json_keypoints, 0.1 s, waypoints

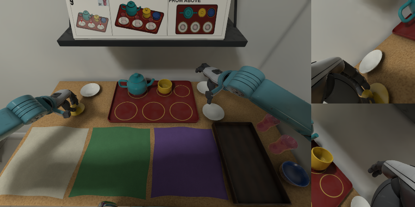R 573 -203 113, 25 5 -97, 95 17 26, 96, tips 15 -31 112, 21 124 112, 5 125 113. L 524 373 35, 19 2 -98, -98 -8 -19, 16, tips 15 -31 125, 21 -62 126, 4 -62 126. Base. Head 0 52. Camera 152 0 532, 61 0 -79, 0 -100 0
{"right": {"points": [542.4, -209.0, 229.2, 517.4, -212.9, 98.3, 627.9, -193.7, 128.0], "thumb": [15.4, -31.1, 111.5], "index": [21.2, 123.7, 112.2], "middle": [4.5, 124.7, 113.3]}, "left": {"points": [500.6, 370.8, 153.0, 506.1, 371.3, 31.7, 541.7, 374.4, 38.8], "thumb": [15.2, -31.1, 125.0], "index": [21.0, -62.5, 125.6], "middle": [4.1, -62.5, 125.6]}, "base": [0.0, 0.0, 0.000], "head": [0.001, 0.909]}

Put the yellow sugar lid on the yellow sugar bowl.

{"right": {"points": [541.8, -209.8, 228.9, 517.6, -213.5, 97.9, 627.6, -193.0, 128.4], "thumb": [15.3, -31.1, 111.5], "index": [21.2, 124.4, 111.7], "middle": [4.5, 124.8, 113.2]}, "left": {"points": [499.2, 370.9, 153.7, 513.6, 371.9, 34.2, 533.3, 373.4, 38.3], "thumb": [16.2, -40.1, 121.5], "index": [21.0, -57.8, 123.4], "middle": [4.1, -61.6, 124.3]}, "base": [0.4, 0.0, 0.000], "head": [0.007, 0.901]}
